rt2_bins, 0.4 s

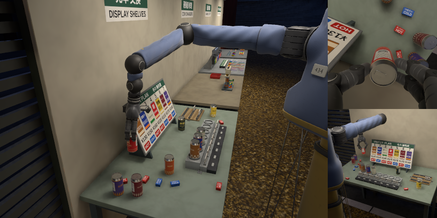R 798 -488 238, 11 -5 -99, 36 93 -1, 43, tips 0 -32 176, 15 33 178, -15 34 178. Base. Camera 997 533 797, -32 -87 -38, -94 35 -1

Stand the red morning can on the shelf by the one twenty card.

0 40 107 135 128 127 217 207 128 128 128 128 128 128 128 128 128 128 128 128
